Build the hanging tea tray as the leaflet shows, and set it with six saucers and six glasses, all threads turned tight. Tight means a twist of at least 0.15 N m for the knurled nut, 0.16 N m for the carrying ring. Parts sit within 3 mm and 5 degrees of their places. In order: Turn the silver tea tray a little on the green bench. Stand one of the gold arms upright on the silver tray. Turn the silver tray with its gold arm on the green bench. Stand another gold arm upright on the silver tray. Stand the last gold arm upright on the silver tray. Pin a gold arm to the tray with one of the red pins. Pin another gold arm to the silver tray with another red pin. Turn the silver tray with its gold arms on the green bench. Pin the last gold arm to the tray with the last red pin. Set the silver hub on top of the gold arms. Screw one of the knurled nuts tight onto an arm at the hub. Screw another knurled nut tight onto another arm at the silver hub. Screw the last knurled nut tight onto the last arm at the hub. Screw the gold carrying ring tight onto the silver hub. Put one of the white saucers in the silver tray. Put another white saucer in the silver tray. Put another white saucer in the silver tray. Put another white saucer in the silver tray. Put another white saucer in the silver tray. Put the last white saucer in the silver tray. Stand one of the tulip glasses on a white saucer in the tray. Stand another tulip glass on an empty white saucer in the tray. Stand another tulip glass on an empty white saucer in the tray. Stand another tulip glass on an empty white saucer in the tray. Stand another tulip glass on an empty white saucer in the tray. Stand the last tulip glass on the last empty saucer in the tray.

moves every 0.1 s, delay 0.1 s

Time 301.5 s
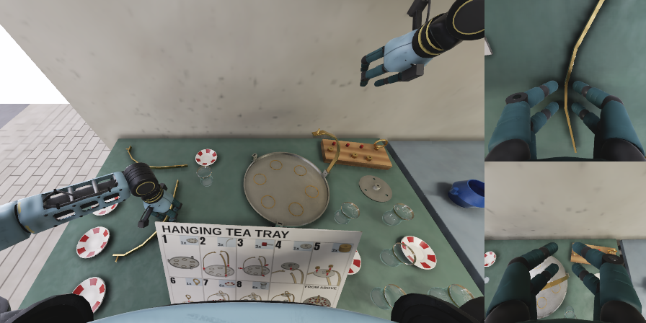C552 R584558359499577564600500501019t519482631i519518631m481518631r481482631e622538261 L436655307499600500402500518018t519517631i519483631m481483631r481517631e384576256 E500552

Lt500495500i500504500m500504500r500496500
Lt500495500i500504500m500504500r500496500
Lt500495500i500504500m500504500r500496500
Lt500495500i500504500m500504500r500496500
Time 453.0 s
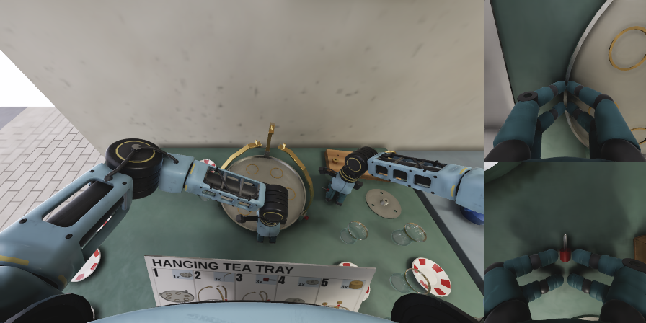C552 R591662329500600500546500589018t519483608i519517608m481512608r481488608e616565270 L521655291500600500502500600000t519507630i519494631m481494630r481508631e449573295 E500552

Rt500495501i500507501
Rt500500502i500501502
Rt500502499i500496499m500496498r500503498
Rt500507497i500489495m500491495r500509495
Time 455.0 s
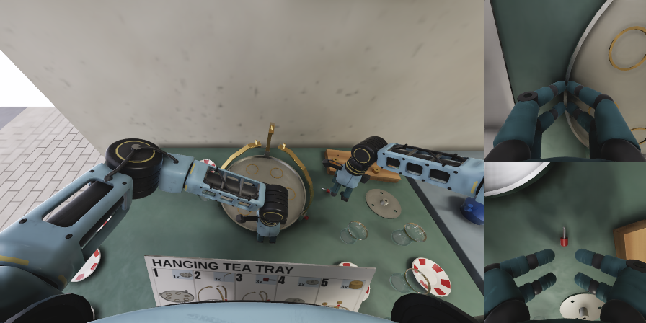C552 R590651329500600501546499589023t519480609i519520609m481520609r481480609e619560267 L521655291500600500502500600000t519507630i519494631m481494630r481508631e449573295 E500552

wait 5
Rt500498502i500502502m500501502r500499502
Rt500490512i500510512m500510512r500490512
Rt500475520i500527521m500526521r500474521
Rt500461519i500537520m500537520r500463520
Rt500466511i500533513m500533513r500467513
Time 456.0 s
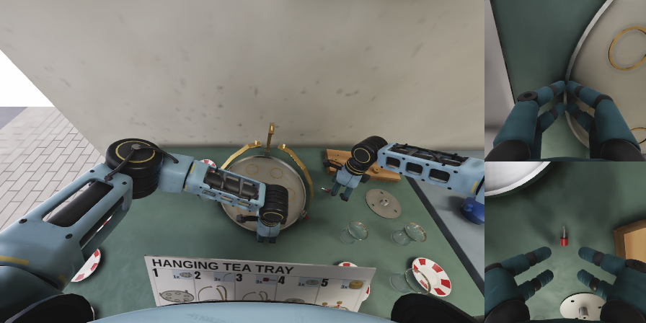C552 R590651329500600500546499589042t519470621i519529620m481529619r481471620e619560267 L521655291500600500502500600000t519507630i519494631m481494630r481508631e449573295 E500552

Rt500480503i500525503m500525503r500475503
Rt500491500m500514500
Rt500496499
hold
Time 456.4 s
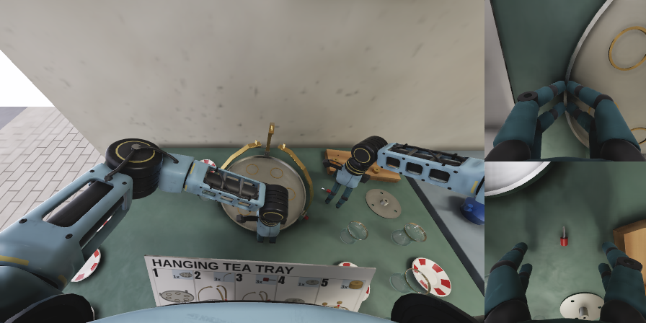C552 R590651329500600500546499589110t519436632i519563632m481563631r481437632e619560267 L521655291500600500502500600000t519507630i519494631m481494630r481508631e449573295 E500552

Rt500506500i500497500m500498500r500503500
Rt500518504i500486504m500487504r500514504
Rt500530505i500484505m500484505r500516505
Rt500529503i500483504m500483504r500517504
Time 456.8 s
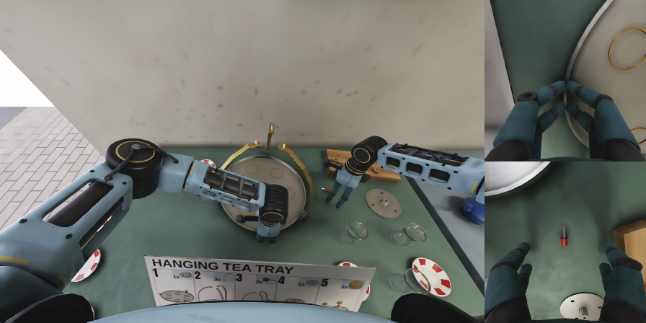C552 R591651329500600500546499589097t519445633i519559633m481560633r481441633e619560267 L521655291500600500502500600000t519507630i519494631m481494630r481508631e449573295 E500552

Rt500524500i500483503m500483503r500517503 Lt501478487i499540464m499530479r499464472
Rt500517497i500483502m500484502r500517502 Li499540464m499530479r499464472
Rt500512496i500486501m500486501r500514501 Li499540464m499530479r499464472
Ri500489500m500489500r500511500 Li499540464m499530480r499464472
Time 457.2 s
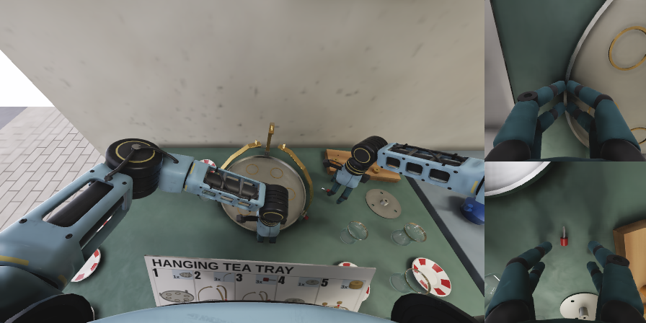C552 R590651329500600500546499589048t519475634i519540637m481541637r481460637e619560267 L521655291500600500502500600000t519507630i519494631m481494630r481508631e449573295 E500552

Ri500493499m500492499r500507499 Li499540464m499530480r499464472
Rt500501499i500495499m500494499r500505499 Li499540464m499530480r499464472
Ri500495499m500495499r500505499 Li499540464m499530479r499464472
Ri500495498m500495498r500504498
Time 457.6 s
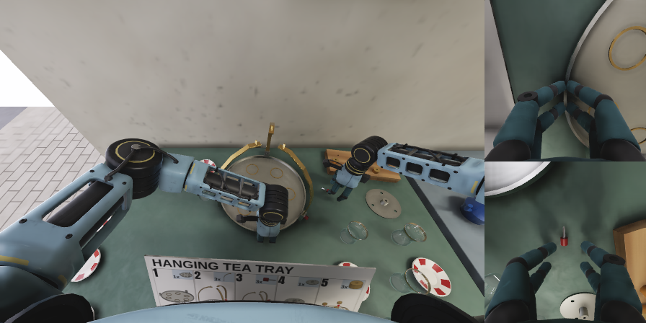C552 R590651329500600500546499589034t519480631i519531636m481532636r481469636e619560267 L521655291500600500502500600000t519507630i519494631m481494630r481508631e449573295 E500552

Rm500495498r500504498
Ri500496498m500495498r500504498
Rt500501500i500491496m500490496r500509496
R499495502503502500500m500492497r500508497
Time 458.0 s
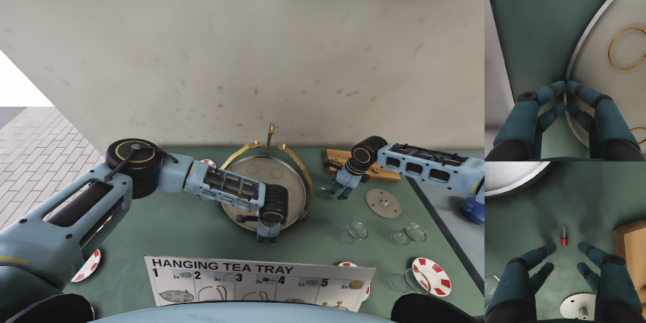C552 R590651329500600500546499589029t519480631i519526634m481526634r481474634e619560267 L521655291500600500502500600000t519507630i519494631m481494630r481508631e449573295 E500552

R499490507508504499500
R499482515516508499500
R499476522524511500500i500499500
R501470529532513503500
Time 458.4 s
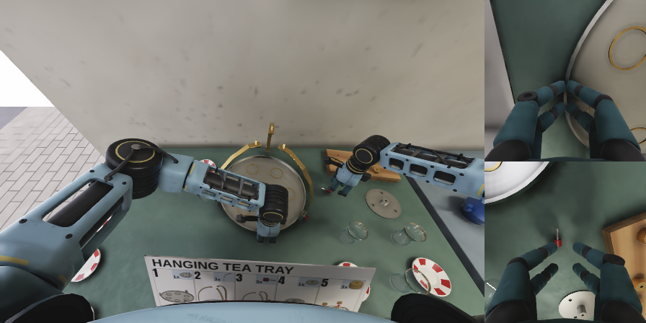C552 R591648332501599511551490586021t519481631i519519631m481519631r481481631e620559265 L521655291500600500502500600000t519507630i519494631m481494630r481508631e449573295 E500552

R501467532539513507500
R501468530542510512500
R499470526543506518500
R496475516538498523500
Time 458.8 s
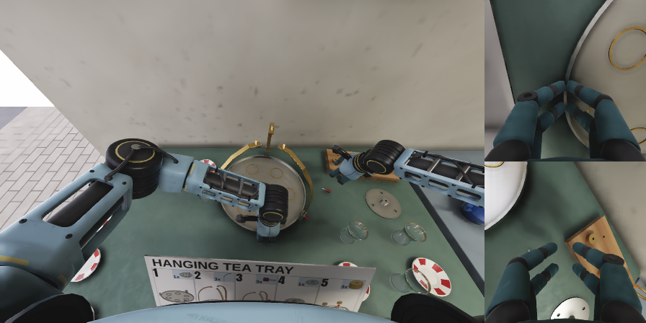C552 R591638344498587550564463567021t519481631i519518631m481519631r481481631e625558256 L521655291500600500502500600000t519507630i519494631m481494630r481508631e449573295 E500552

R494481507532492526500
R493489498521489523500
R494495494512489517500
R492499494506491512500e500491503 Le501499501
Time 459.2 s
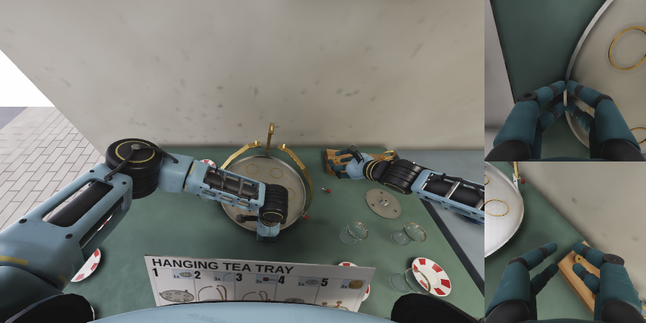C552 R589632347474563573570460559021t519481631i519518631m481519631r481481631e628558246 L520655291500600500502500600000t519507630i519494631m481495630r481508631e449573295 E500552

R496498495504493509500e499484510 Le501498501
R499497496503494508500e498485509
R501498494502495507500e499492504
R500501493501494506500e500499501 Le501500500
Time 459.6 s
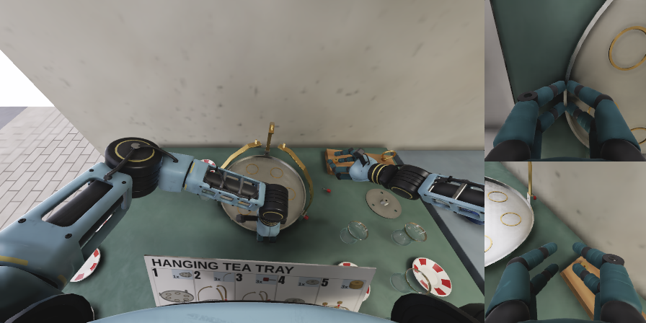C552 R587631346462556574569464563021t519481631i519518631m481519631r481481631e628555247 L520655291500600500502500600000t519507630i519494631m481494630r481508631e449572295 E500552

R497503491499492507500e499502502
R496507483495486512500e498501507
R495513474490480517500e496502513
R496521467485477518500e494505519
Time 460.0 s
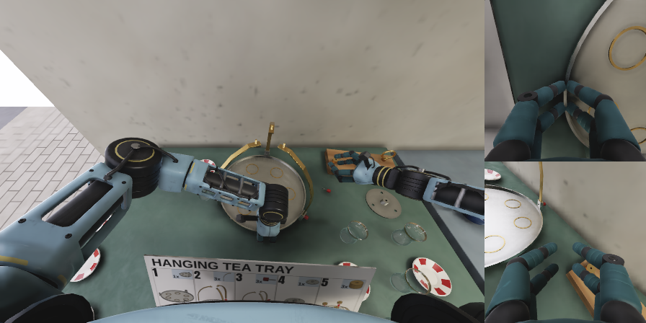C552 R587632343448552568565473571021t519481631i519518631m481519631r481481631e628555247 L520655291500600500502500600000t519507630i519494631m481494630r481508631e449572296 E500552

R497526467484478516500e492512525
R498529474486483512500e490515527
R498527482490489508500e490516524
R498522490e492514517
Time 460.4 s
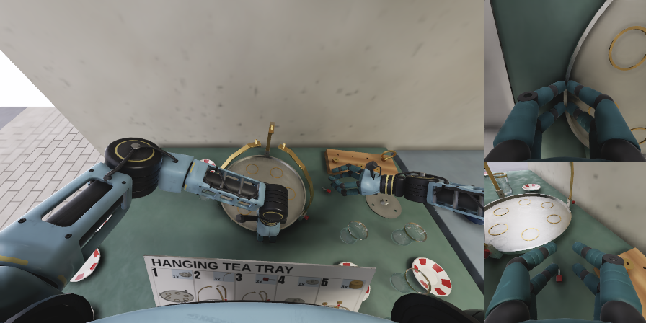C552 R586641333426550545550496586021t519481631i519518631m481519631r481481631e626557253 L520655291500600500502500600000t519507630i519494631m481494630r481508631e449572295 E500552

R498517494e495513509
R499510497499499500500
hold
hold
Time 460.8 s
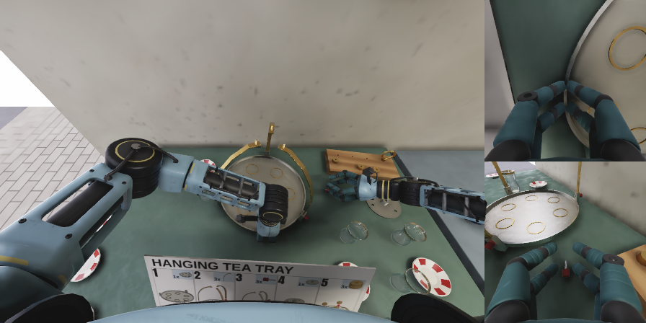C552 R585646331424550541547500588021t519481631i519518631m481519631r481481631e624561257 L520655291500600500502500600000t519507630i519494631m481494630r481508631e449572295 E500552

R499499499
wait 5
R499501499
R500503499501499500500
R500506499
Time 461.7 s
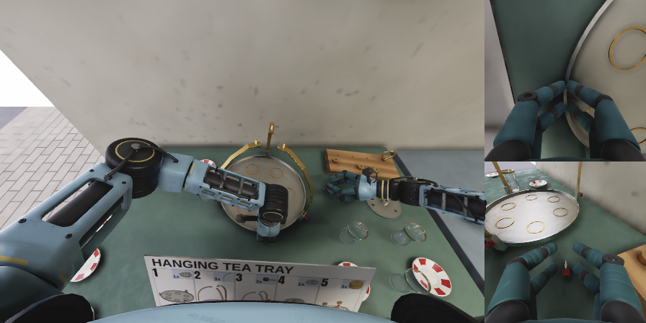C552 R585647331424550541547500588021t519481631i519518631m481519631r481481631e624562257 L520655291500600500502500600000t519507630i519494631m481494630r481508631e449572295 E500552

R500509499501498500500e496510504
R500511500
R499512499
R500510499
